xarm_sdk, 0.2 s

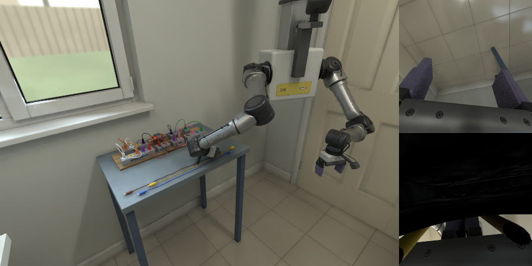R 237 -495 823, -53 67 -52, -79 -62 0, 5. L 449 9 766, 0 0 -100, 0 -100 0, 94. Base. Camera 1133 -693 1371, -90 12 -43, 15 99 -5
right.set_servo_cartesian([237.0, -494.7, 823.4, -179.5, 58.6, -51.3])
right.set_gripper_position(43)
left.set_servo_cartesian([449.5, 8.7, 765.6, -180.0, 0.0, 0.0])
left.set_gripper_position(850)
base.move(0.0, 0.0, 0.0)

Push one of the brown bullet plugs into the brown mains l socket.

right.set_servo_cartesian([235.3, -495.5, 821.8, -180.4, 58.3, -52.1])
right.set_gripper_position(0)
left.set_servo_cartesian([448.5, 8.3, 765.5, -180.0, 0.0, 0.0])
base.move(-0.1, -0.1, 0.0)
